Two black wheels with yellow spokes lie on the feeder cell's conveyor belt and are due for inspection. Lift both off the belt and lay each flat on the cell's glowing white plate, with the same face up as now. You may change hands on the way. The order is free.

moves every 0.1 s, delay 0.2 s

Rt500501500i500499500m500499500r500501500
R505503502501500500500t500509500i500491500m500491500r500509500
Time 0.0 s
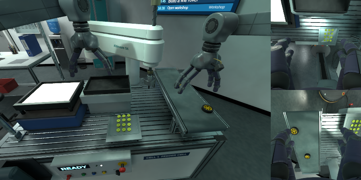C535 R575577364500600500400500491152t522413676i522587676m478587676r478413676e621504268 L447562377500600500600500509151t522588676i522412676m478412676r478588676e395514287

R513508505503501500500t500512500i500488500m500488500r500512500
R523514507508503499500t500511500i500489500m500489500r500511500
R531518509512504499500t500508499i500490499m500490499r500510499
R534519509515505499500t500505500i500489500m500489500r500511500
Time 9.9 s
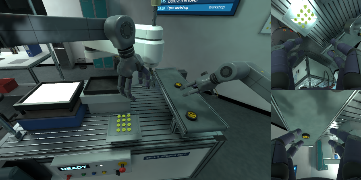C535 R589605397479579558406500466088t522446676i522553676m478553676r478447676e641578263 L504577360522597512563476574086t522554676i522448676m478448676r478552676e402511290

R503502550500499500500 L547512494497476489500e519495507
R503502552 L549512495496475487500e522495507
R503500552 L549512497495475486500e525496508
R503500551501500499500 L549512501495476486500e528498509
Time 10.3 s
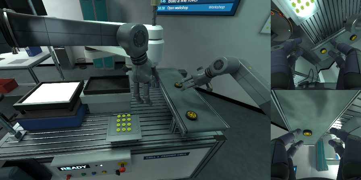C535 R590605414478579557406499465088t522446676i522553676m478553676r478447676e630587280 L521581357530594517535473590088t522554676i522447676m478447676r478553676e410508292

R504500550 L548512509495478486500e531501511
R504502546 L548513515494479486500
R504502536 L547515517494480487500
R503501524 L546519514494481487500
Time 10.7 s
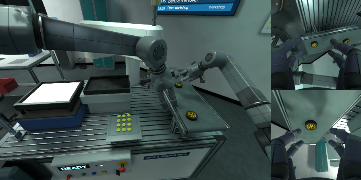C535 R592605437477579556407499464088t522446676i522553676m478553676r478447676e615586299 L543586358541588523495477597088t522554676i522447676m478447676r478553676e423507296

R503500512 L546521509495483488500
L546523505495486489500
L544524502496488491500
L540524500497491493500
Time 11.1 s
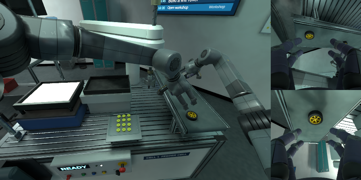C535 R592606448478579557407500464088t522446676i522553676m478553676r478447676e606580308 L564594364549583527464491593088t522554676i522447676m478447676r478553676e439511301

R500500500 L531520499499495496500
L520514499500498498500
L509506499
L502501499
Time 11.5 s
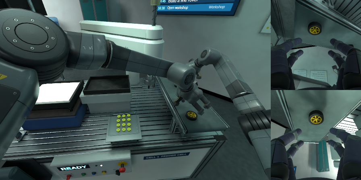C535 R593606448478579557407500464088t522446676i522553676m478553676r478447676e606581307 L581604364553579529452500587088t522554676i522447676m478447676r478553676e454517304

hold
hold
R499507503 L503507502
R497515506 L506516504
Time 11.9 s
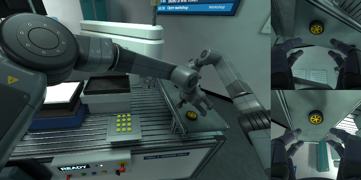C535 R593606448478579557407500465088t522446676i522553676m478553676r478447676e607581308 L584606364554579530451500587088t522554676i522447676m478447676r478553676e457518304

R495524509 L507525505
R495529509t500504500i500497500m500497500r500503500 L507529506t500496500i500503500m500503500r500497500
R496527506i500494500m500494500r500506500 L505526504i500506500m500506500r500494500
R498520503t500503500i500497500m500497500r500503500 L503519501t500497500i500503500m500503500r500497500e503516506
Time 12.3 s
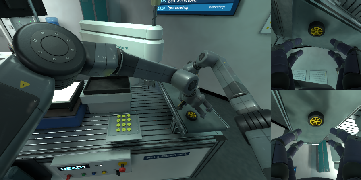C535 R592612451478579557407500464088t522446676i522553676m478553676r478447676e604582309 L586612366554579530451500587088t522554676i522447676m478447676r478553676e459522306

R499514500t500505499i500493499m500493499r500507499 L501514500t500495499i500507499m500507499r500493499
R499510500t500500499i500501500m500501500r500499500 L499511500t500500499i500499500m500499500r500501500
R499506500t500499500 L499506500t500501500i500499500m500499500r500501500
L500502500
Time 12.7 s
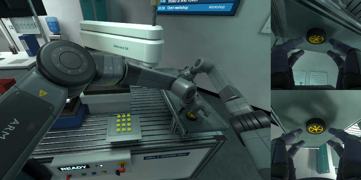C535 R591622452478579557407500464079t522450676i522549676m478549676r478451676e602584309 L588622367554579530451500587079t522549676i522451676m478451676r478549676e462530308

hold
Rt500505500i500496500m500496500r500504500 Lt500495500i500504500m500504500r500496500
Rt500512500i500488500m500488500r500512500 Lt500488500i500512500m500512500r500488500
Rt500512500 Lt500488500
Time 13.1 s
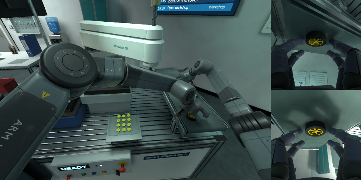C535 R590624452478579557407500464081t522449676i522550676m478550676r478450676e602585309 L588624367554579530451500587081t522550676i522450676m478450676r478550676e462531308

Rt500512500i500488500m500488500r500512500 Lt500488500i500512500m500512500r500488500
Rt500504500i500488500m500488500r500512500 Lt500492500m500512500r500488500
Ri500496499m500497499r500503499 Lt500497499i500504499m500503499r500497499
Rt500508498i500487497m500491498r500509498 Lt500492498i500514497m500509498r500491498
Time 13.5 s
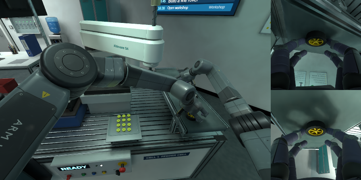C535 R591624452478579557407500464061t522460676i522540676m478539676r478461676e602585309 L588624367554579530451500587061t522539676i522460676m478462676r478538676e462531308

Rt500516496i500479494m500485495r500515495 Lt500486496i500523494m500515495r500485495
R500499500t500518495i500476493m500482494r500518494 L500499500t500483496i500526494m500518495r500482495
R500494499t500520495i500473493m500484495r500516495 L499494499t500480495i500528493m500516495r500484495
R500488499 L499488499
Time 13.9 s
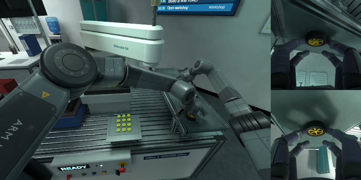C535 R591624452478579557407500465059t522461676i522539676m478528674r478472674e602585309 L588624367554579530451500587059t522538676i522461676m478472674r478528674e462531308

R500480497m500496500r500504500 L498480499m500504499r500496499
R501475496 L496474498
R502476495 L495476497
R501481494 L495482496
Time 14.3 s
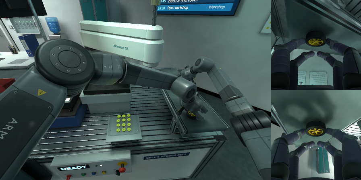C535 R591619452478579557406500465058t522462676i522539676m478513670r478487670e603583309 L587619367554579530451500587058t522538676i522461676m478487669r478513669e461528307

R501491496 L496491498
L499497500
hold
hold
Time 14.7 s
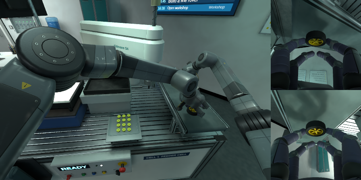C535 R592611450478579558406500465058t522462676i522539676m478513670r478487670e605582308 L586611366554579530451500587058t522538676i522461676m478487670r478513670e458523306

R499499491 L489498500
R498498480500502500500 L477496499500498500500
R497498467500505500500 L463495500500497500500
R496498457500507500500e531519465 L453494499500497500500
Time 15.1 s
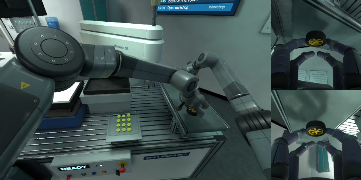C535 R591612449478579557407500465058t522462676i522539676m478513670r478487670e606582307 L584611365554579530451500587058t522538676i522461676m478487670r478513670e456523306

R496498452500509500500e533514461 L447493500500495500500
R495499451500510501500 L446494501500494500500
R495499450499511501500 L447494502500494500500
R495500450499512501500 L447495502499494501500
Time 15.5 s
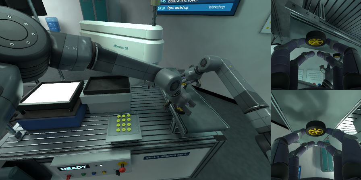C535 R590611432485579560403501475058t522462676i522539676m478513670r478487670e620589292 L565609366552578534446500584058t522538676i522461676m478487670r478513670e442514303

R496500450499513500500 L446495502499493501500
R496500450499513500500 L446495503499492501500
R496499450499513501500 L446495503500492501500
R496500451499512501500 L447496503500492501500e466492481
